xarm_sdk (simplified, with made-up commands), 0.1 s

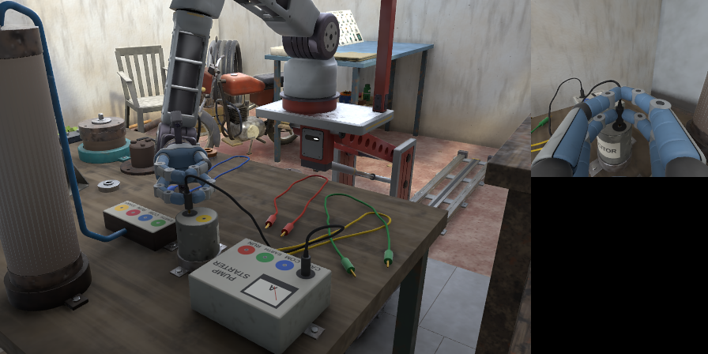R 971 215 121, 62 79 3, 79 -62 2, 0, tips 18 -2 147, 18 7 147, -18 10 145, -18 -10 145. Camera 1405 702 395, -73 -57 -38, -61 80 -1
arm.set_servo_cartesian([970.8, 215.4, 120.8, 35.1, -87.9, -163.2])
arm.set_gripper_position(0)
arm.move_thumb(18.1, -1.7, 146.8)
arm.move_index(18.4, 7.0, 146.9)
arm.move_middle(-18.4, 10.3, 145.4)
arm.move_ring(-18.4, -10.3, 145.3)

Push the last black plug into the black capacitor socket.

arm.set_servo_cartesian([969.6, 214.7, 106.6, 35.4, -88.2, -163.6])
arm.move_thumb(18.9, 32.4, 120.1)
arm.move_index(18.4, -39.8, 107.6)
arm.move_middle(-18.4, -32.6, 112.4)
arm.move_ring(-18.4, 32.3, 112.0)
